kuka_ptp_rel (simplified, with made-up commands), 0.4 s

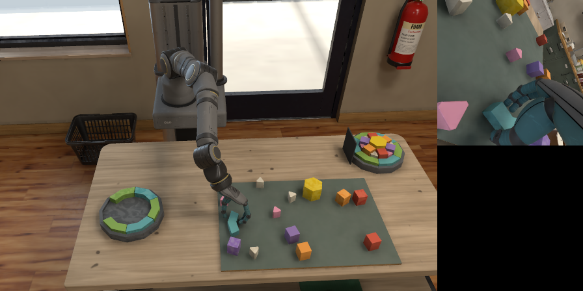R joints -28 68 -38 49 71 52 -94, 663 185 30, 23 -17 -96, 33 94 -8, 39, tips 13 14 104, 20 65 106, 6 65 105. Torso joints 562. Base. Camera 1418 124 974, -75 2 -66, 4 100 -1

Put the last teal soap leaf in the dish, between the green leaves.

GRIP(30.4)
SET_thumb({thumb_x -0.1, thumb_y 4.6, thumb_z 0.0})
SET_index({index_x 0.1, index_y -5.9, index_z 0.0})
SET_middle({middle_x 0.0, middle_y -5.1, middle_z 0.0})
